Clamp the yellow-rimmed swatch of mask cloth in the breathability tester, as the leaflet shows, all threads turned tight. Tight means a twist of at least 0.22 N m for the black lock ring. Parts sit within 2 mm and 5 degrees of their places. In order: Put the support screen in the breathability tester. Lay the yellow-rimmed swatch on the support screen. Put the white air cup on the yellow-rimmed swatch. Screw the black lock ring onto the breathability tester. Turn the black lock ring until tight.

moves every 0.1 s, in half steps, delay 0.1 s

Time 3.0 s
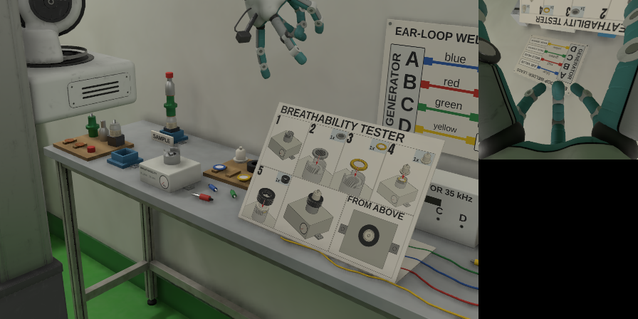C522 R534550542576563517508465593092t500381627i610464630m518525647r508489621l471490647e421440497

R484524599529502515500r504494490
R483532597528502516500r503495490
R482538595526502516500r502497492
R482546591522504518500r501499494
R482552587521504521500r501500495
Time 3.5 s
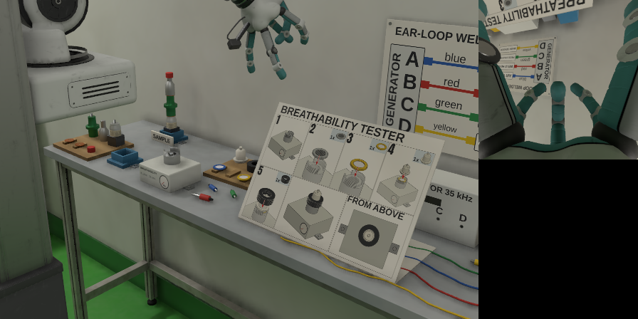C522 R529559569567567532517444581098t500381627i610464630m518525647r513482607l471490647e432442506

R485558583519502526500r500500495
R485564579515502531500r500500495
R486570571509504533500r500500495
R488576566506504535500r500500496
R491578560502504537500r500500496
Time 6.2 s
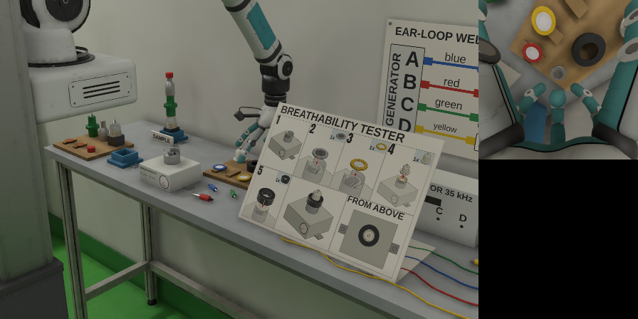C522 R524645609500600500577500564098t500381627i610464630m518525647r512482594l471490647e475509557

R501536497
R500530496
R501520497
R501514497
R499510498
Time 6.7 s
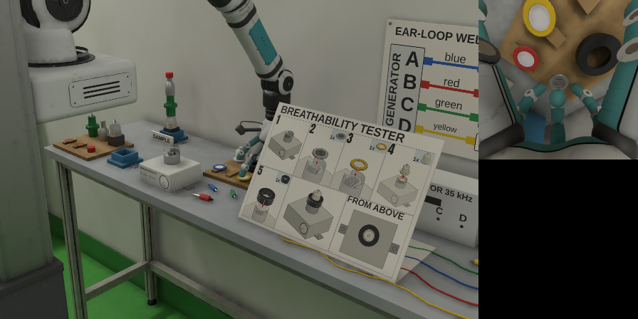C522 R525654609500600500577500564098t500381627i610464630m518525647r512482594l471490647e477517558

hold
hold
hold
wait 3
R500496496
hold
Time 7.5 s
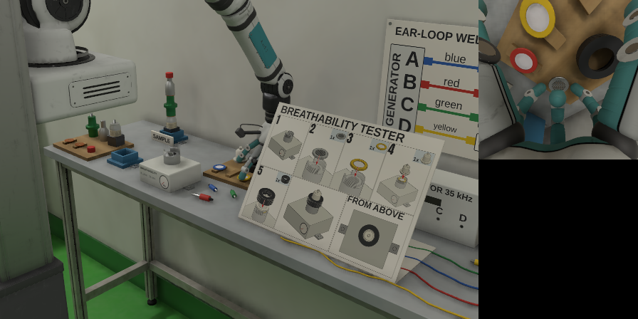C522 R525656609500600500577500564098t500381627i610464630m518525647r512482594l471490647e477518558

hold
hold
Rm498497501l503501501
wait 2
Rm498497501l503501501
Rl503501501
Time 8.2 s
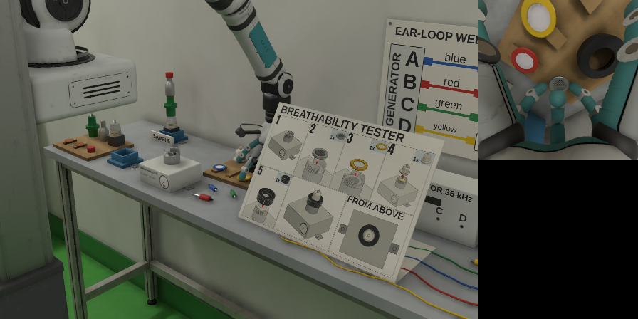C522 R525656608500600500577500564096t500381627i610464630m516522648r512482594l474491648e477518558

Rm498497500l503501500
Rm498497500l503501500
Rm498497500l503501500
Rm498497500l503501500
Rm498497500l503501500
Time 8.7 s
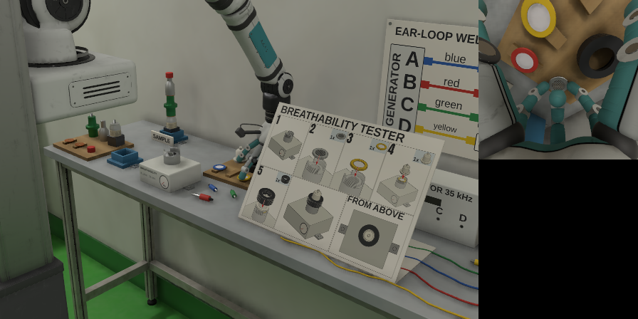C522 R525656608500600500577500564093t500381627i610464630m514519648r512482594l477492649e477518558

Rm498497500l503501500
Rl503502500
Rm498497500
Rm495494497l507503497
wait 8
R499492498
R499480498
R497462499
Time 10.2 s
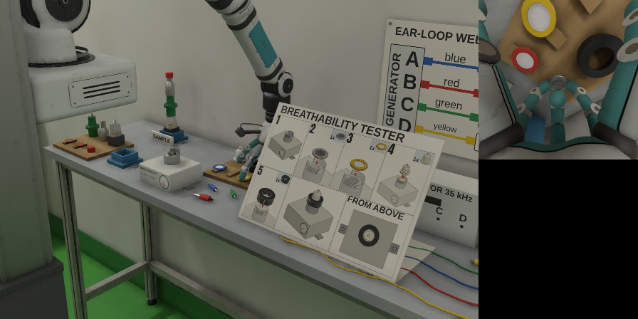C522 R525655608500600500577500564092t500381627i610464630m513517649r512482594l480492649e477517558

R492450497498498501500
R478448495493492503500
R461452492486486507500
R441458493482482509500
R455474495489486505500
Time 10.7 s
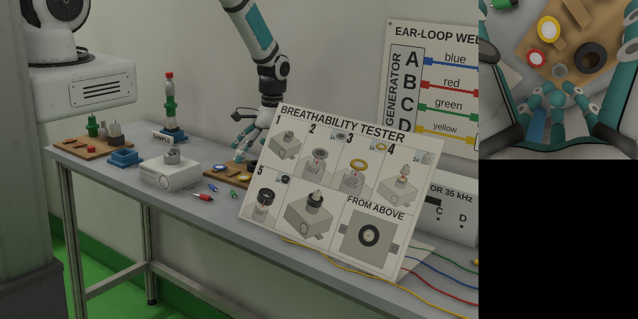C522 R520643608498600495573505568087t500381627i610464630m508512647r512482594l486496647e474507558

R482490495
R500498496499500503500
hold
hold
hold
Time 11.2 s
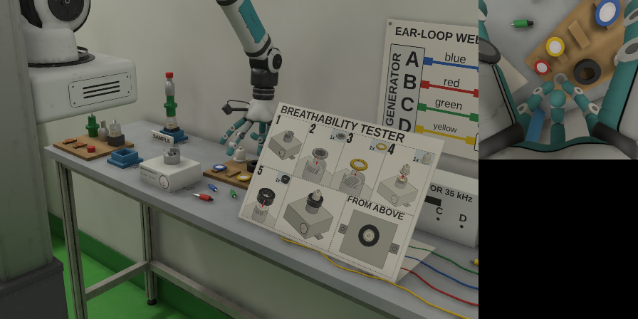C522 R514640607495599489569511572087t500381627i610464630m508512647r512482594l486496646e471505559

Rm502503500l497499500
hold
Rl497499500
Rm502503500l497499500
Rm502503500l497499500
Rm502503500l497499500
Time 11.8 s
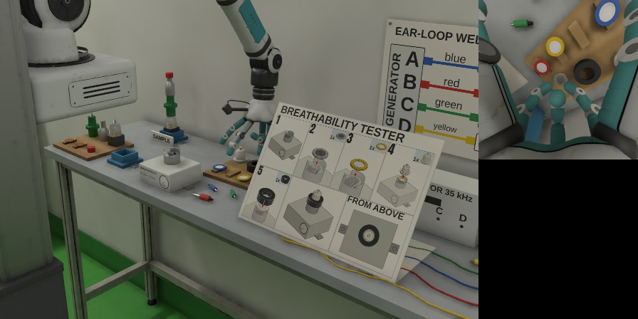C522 R514640607495599489569511572090t500381627i610464630m511515646r512482594l482494646e471505559

Rm502503500l497499500
Rm502503500l497499500
Rm502503500l497499500
Rm502503500l497499500
Rm503503500l496498500
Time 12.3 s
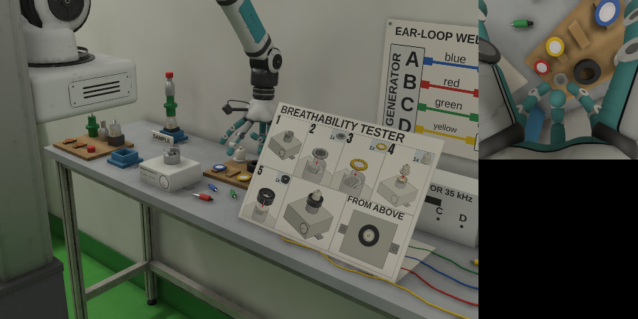C522 R514640607495599489569511572093t500381627i610464630m513519646r512482594l478493646e471505559

Rm503503500l496498500
R501500497
R510504497505508497500
R519510498511516495500
R521518498513518494500
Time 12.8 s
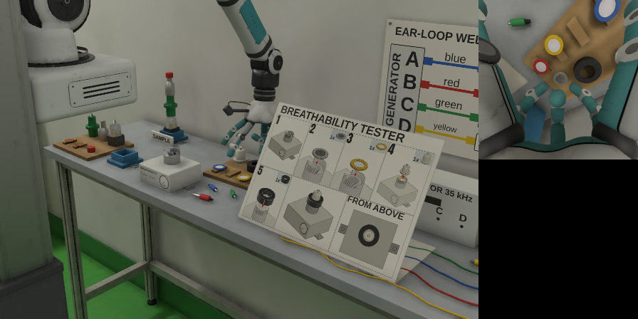C522 R515641607496599491570510570096t500381627i610464630m517522646r512482594l474491646e472505559

R520528499511518495500
R514532497508512494500
R508534498505508496500
R504530498504504498500
R501528497
